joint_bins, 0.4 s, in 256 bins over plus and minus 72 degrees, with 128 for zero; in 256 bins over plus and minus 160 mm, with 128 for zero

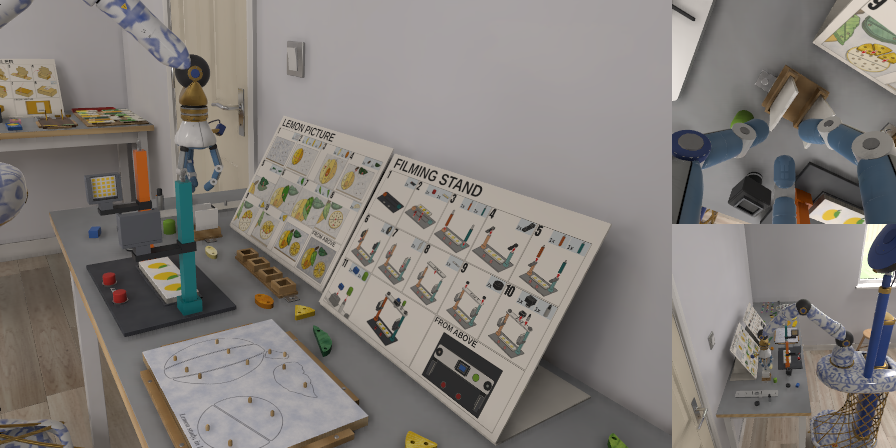R joints 1 43 -6 91 6 46 79, 572 -49 119, 0 0 -100, 2 -100 0, 27, tips 0 -22 146, 19 11 146, -18 11 146. Torso joints 589. Base. Camera 167 -1270 476, 51 79 -33, 85 -53 4

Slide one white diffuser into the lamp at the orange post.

129 134 128 127 130 122 129 31 128 130 127 125 126 126 131 126 127 128 128 128 128
